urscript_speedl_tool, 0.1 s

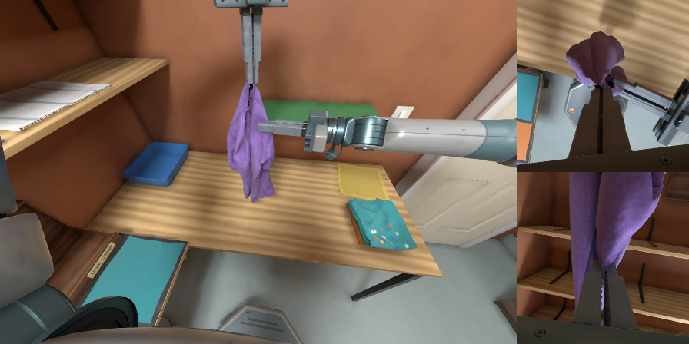R 13 256 425, -95 9 28, -29 0 -96, 4. L -14 135 439, 0 100 0, 96 0 28, 2. Base. Head 9 46. Camera 777, 0 72 69, 100 0 0

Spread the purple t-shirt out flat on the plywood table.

speedl(in_tool([-0.008, 0.008, -0.006, 0.00, 0.21, -0.05]), a=5) # right
rq_move(244) # right
speedl(in_tool([0.017, -0.019, 0.000, 0.00, 0.00, 0.34]), a=5) # left
rq_move(255) # left
set_base([0.000, 0.000, 0.00])
set_head([0.00, 0.00])
